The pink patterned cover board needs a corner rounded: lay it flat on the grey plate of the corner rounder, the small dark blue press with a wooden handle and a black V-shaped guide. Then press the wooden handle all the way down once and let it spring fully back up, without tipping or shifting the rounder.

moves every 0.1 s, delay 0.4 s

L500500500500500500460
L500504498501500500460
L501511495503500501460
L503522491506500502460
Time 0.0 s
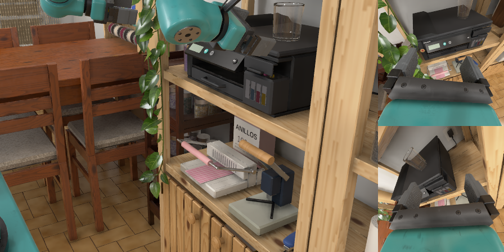C522 R535538478577525558545544422094 L463534548594517528523528407094

L505534487510499503460
L507546487513499505460
L509555489515499506466
L511559494516498506500
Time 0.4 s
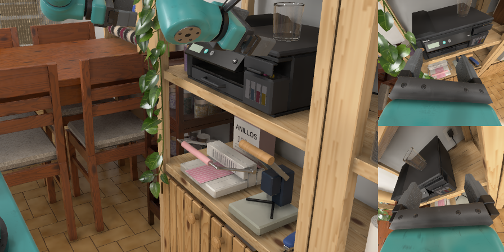C522 R535538478577525558545544422094 L463537546594517529523531408069

L512561498516498507500
L513562502516498507500
L513559505516498506500
L514560508517498506500
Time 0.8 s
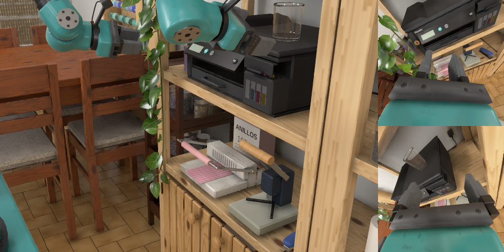C522 R535538478577525558545544422094 L467558541592518534521551416033

L514559509516498505500
L514559510516498505500
L513560511516498505500
L513560513516498505500
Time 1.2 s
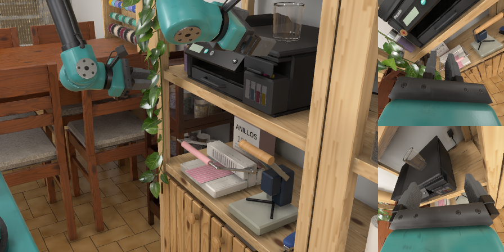C522 R535538478577525558545544422094 L473585542589518541517572433021

L512558513516498505500
L512558513515498504500
L512558514515499504500
L512558515515499505500
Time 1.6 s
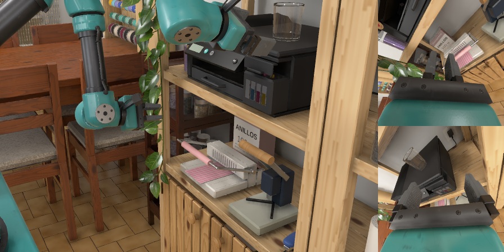C522 R535538478577525558545544422094 L479612547587514548512587453021

L512557515515499504500
L512554514514499504500
L511548514512499504500
L508536511509500503500
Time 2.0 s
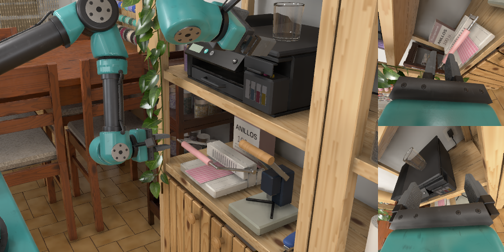C522 R535538478577525558545544422094 L484638554585507552507597475021

L505524508507500502500
L503513504
L501504502501500500500
hold
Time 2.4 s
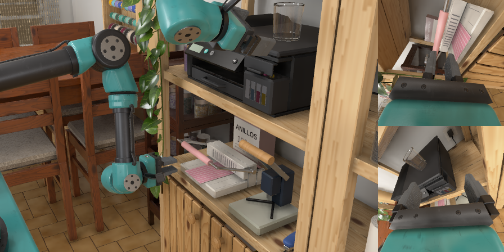C522 R535538478577525558545544422094 L489660560584502555501600495021

L500500500
hold
L503503501
L506507502
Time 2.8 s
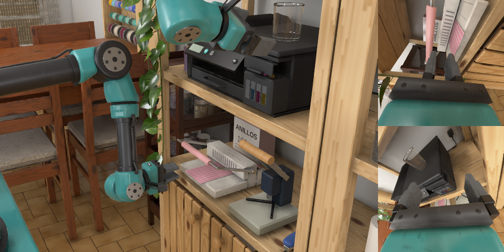C522 R535538478577525558545544422094 L490665561584500555500600500021

L511513504500501500500
L516519507
L521522509500501500500
L524523510
L524518512500501500500
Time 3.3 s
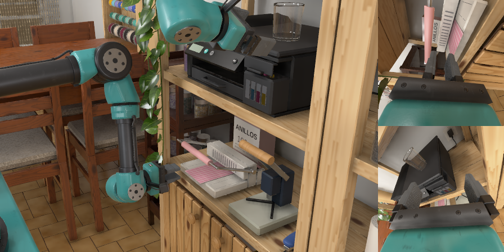C522 R535538478577525558545544422094 L491666562584500555500600500021

L521510512
L517505510
L513501508
L508500505
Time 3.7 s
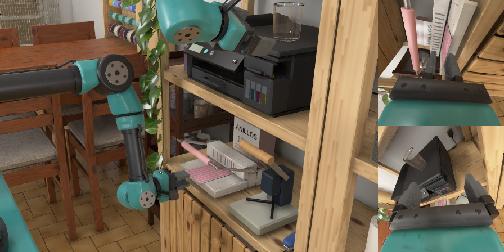C522 R535538478577525558545544422094 L500675566585499553500600500021

hold
hold
L500500500
L500500500500500500478
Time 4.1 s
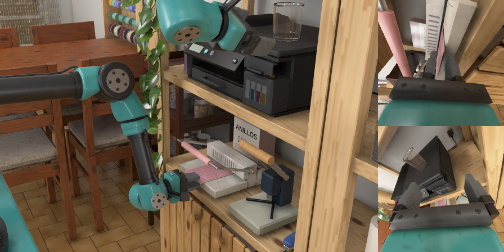C522 R535538478577525558545544422094 L508678570585499553501600500021

hold
hold
hold
hold
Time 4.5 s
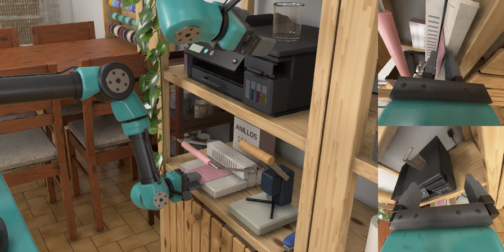C522 R535538478577525558545544422094 L509678571585499553500600500021

L497500498
L491499494
L484496488500501500500
L477493480500503500500
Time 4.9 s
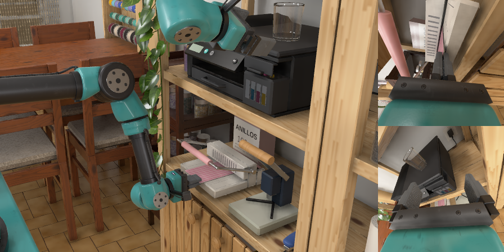C522 R535538478577525558545544422094 L509678571585500553500600500001

L476489471500506500500
L478485463500510500500
L487486460500513500500
L498490460500516500500
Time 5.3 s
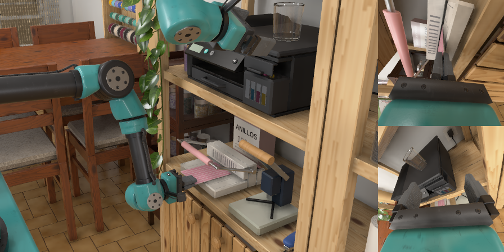C522 R535538478577525558545544422094 L504677567586500552500600500001

L507495462500518500500
L512498466500517499500
L514499468500517499500
L516499468500518500500
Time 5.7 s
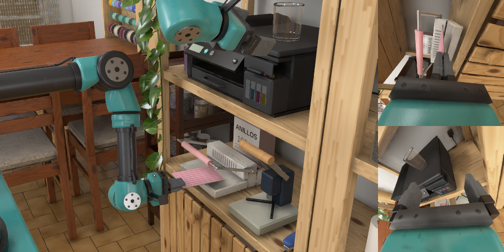C522 R535538478577525558545544422094 L496672551593501537499600500001

L518499467500518500500
L521499466500518500500
L523500469500517500500
L525500471500516500500
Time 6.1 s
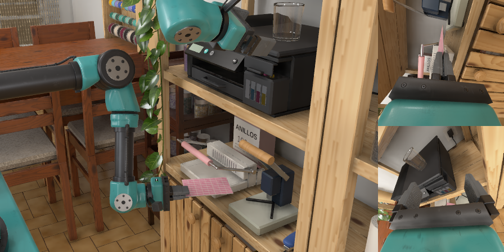C522 R535538478577525558545544422094 L501671536599500513500600500001

L522500477500512500500
L516500483500509500500
L510500490
L504500497501502500500
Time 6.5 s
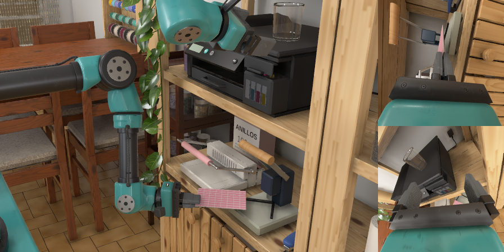C522 R535538478577525558545544422094 L511670522599500487500600500001

hold
hold
L501501501
L504505502
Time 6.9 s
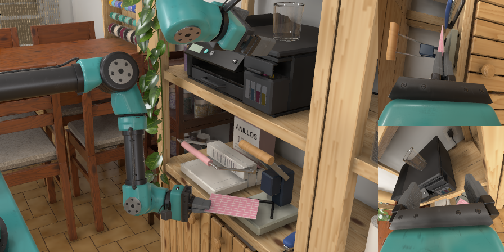C522 R535538478577525558545544422094 L517670516597500477500600500001

L508509504
L513513506500499500500
L516515508
L515512508
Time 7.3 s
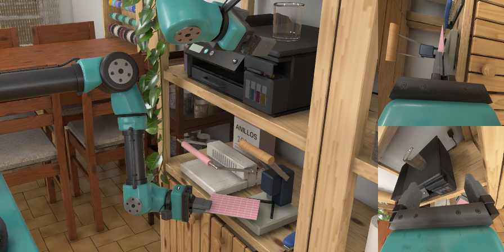C522 R535538478577525558545544422094 L517671516597500476500600500001

L513507507
L511504506
L508502505
L504500503
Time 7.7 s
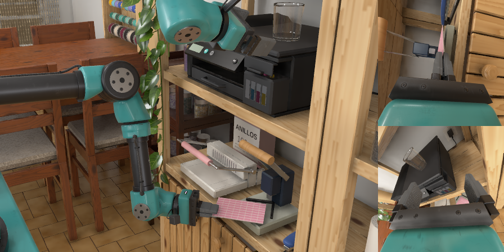C522 R535538478577525558545544422094 L523676519597500477500600500001

hold
hold
hold
L500500500500500500519
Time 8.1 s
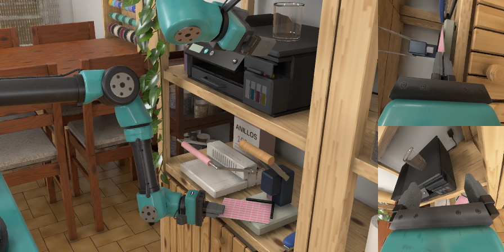C522 R535538478577525558545544422094 L527678521597500477500600500001

hold
hold
hold
hold
hold
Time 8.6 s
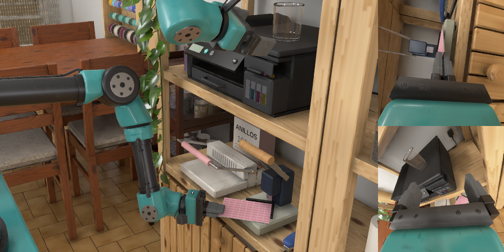C522 R535538478577525558545544422094 L527678521597500477500600500005

L496500501
L489500502
L484494503500498500520
L482482502500494501500
L489469499500489503500
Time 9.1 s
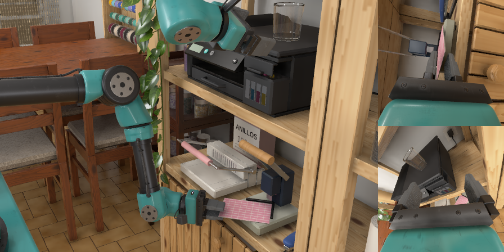C522 R535538478577525558545544422094 L527678521597500477500600500020

L501459496500485505500
L511455494500483505500
L517455494500482506500
L520458496499482506500
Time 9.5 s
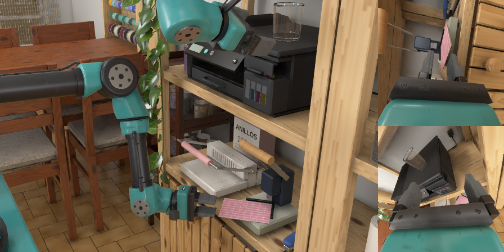C522 R535538478577525558545544422094 L520673522599502484498600500036

L523460496499481506500
L525464497499481506500
L526463497499481506500
L525465498498482506500
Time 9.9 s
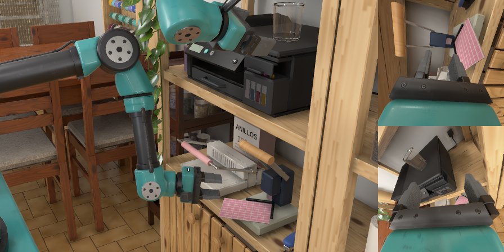C522 R535538478577525558545544422094 L525654520599510508490599498040

L523468498498484506500
L519474498498487505500
L514481498499491504500
L508489498500495503500
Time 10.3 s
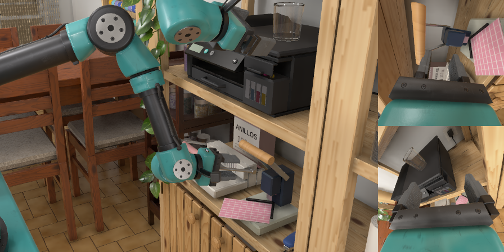C522 R535538478577525558545544422094 L535637519592519535483598493040

L503496499500498501500
hold
hold
hold
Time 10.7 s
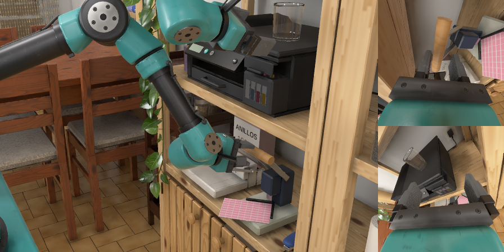C522 R535538478577525558545544422094 L542627518583526549478597487040

L506502504
L514504508
L522508513
L524511514
L512516508501500498500
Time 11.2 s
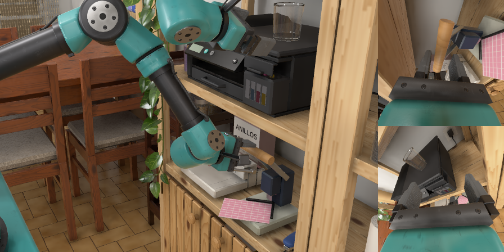C522 R535538478577525558545544422094 L543627518583526550478597487040

L498520499502500495500
L489524493503501494500
L487527492504500494500
L489526493504500494500
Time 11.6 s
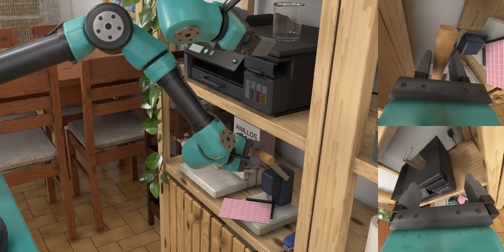C522 R535538478577525558545544422094 L551630523582526550478597487040

L490524494504500494500
L492522495503500495500
L494519497503500496500
L495518497503500497500
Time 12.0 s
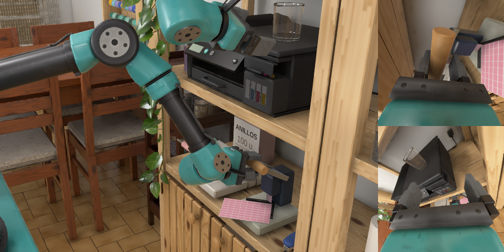C522 R535538478577525558545544422094 L548639522584517551486599491041

L495519497502500497500
L495521497502500498500
L495522497502500498500
L496523497
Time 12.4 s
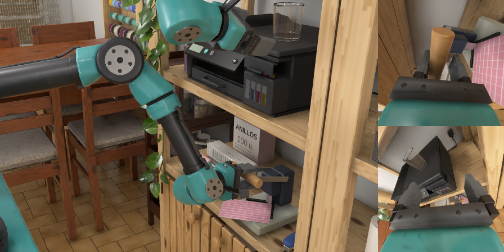C522 R535538478577525558545544422094 L545647520585507552494600496044

L496522498
L498511499501500500500
hold
hold
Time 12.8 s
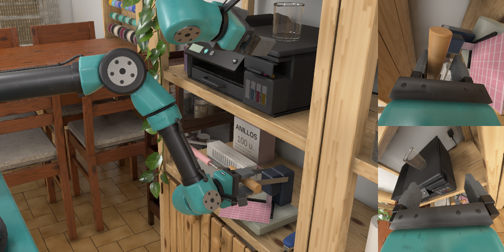C522 R535538478577525558545544422094 L545651519585500552500600500048

hold
hold
hold
hold
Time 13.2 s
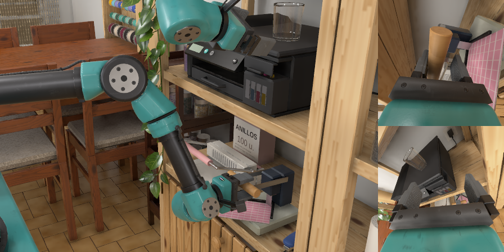C522 R535538478577525558545544422094 L544654519585499552501600500047

hold
L498503499499500503500
L500494500498500505500
L503481502496500507500
L508467505495500509500
L514463508494500510500
L516465509494500510500
L510466506495501509500
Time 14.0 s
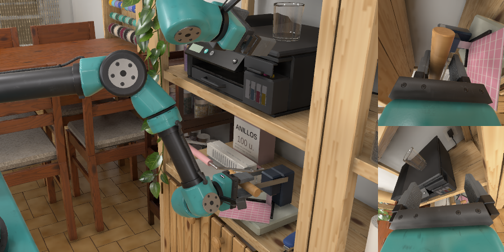C522 R535538478577525558545544422094 L544652519585504552496600498041

L500470500496501507540
L482479489497500505500
L465487479497500505500
L458493476496500507500
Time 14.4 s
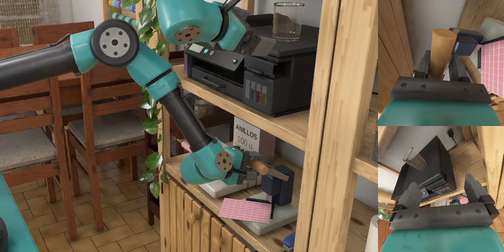C522 R535538478577525558545544422094 L550636523584521551483598489040

L460495477495500508500
L470498483496499507500
L481499488498499505500
L491500495
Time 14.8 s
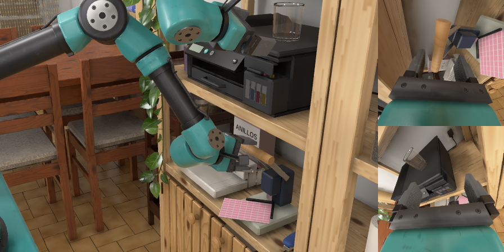C522 R535538478577525558545544422094 L540628516582531549474595484068

L497500498499500501500
hold
hold
hold
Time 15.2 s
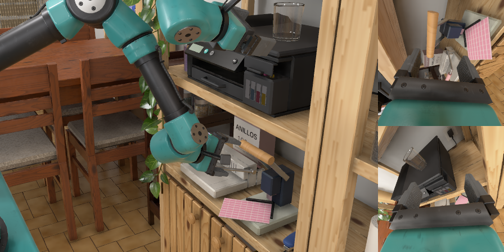C522 R535538478577525558545544422094 L528627509578540548465592479080

hold
hold
hold
hold
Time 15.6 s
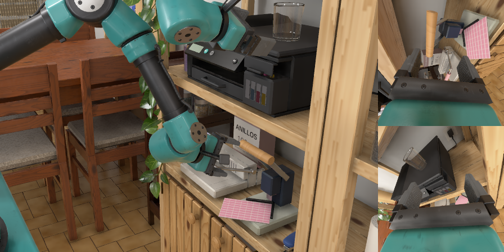C522 R535538478577525558545544422094 L528627509578541547465591479080

hold
hold
hold
hold
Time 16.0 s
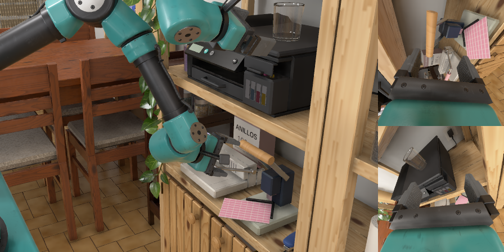C522 R535538478577525558545544422094 L528627509578541547465591479080

hold
hold
hold
hold
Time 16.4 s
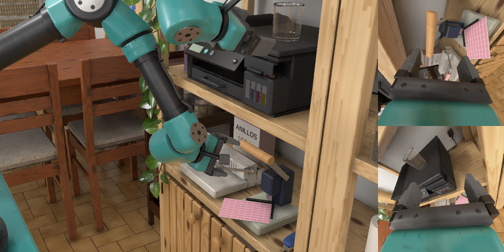C522 R535538478577525558545544422094 L528627509578541547465591479080

done
